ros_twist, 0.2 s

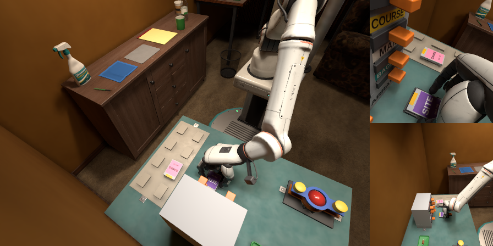R 691 86 17, 26 4 -96, 12 -99 -1, 38, tips 21 26 176, 21 107 178, 9 64 89, -14 60 80, -31 59 73. Base. Camera 939 200 719, -46 -43 -78, -61 79 -7

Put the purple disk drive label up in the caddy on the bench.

twist: {linear: {x: 0.002, y: 0.000, z: 0.005}, angular: {x: 0.00, y: 0.00, z: 0.00}}
gripper: {position: 0.039}
thumb: {thumb_x: 0.000, thumb_y: 0.000, thumb_z: 0.000}
index: {index_x: 0.000, index_y: 0.000, index_z: 0.000}
middle: {middle_x: 0.000, middle_y: 0.000, middle_z: 0.000}
ring: {ring_x: 0.000, ring_y: 0.000, ring_z: 0.000}
little: {little_x: 0.000, little_y: 0.000, little_z: 0.000}
cmd_vel: {linear: {x: 0.000, y: 0.000}, angular: {z: 0.00}}
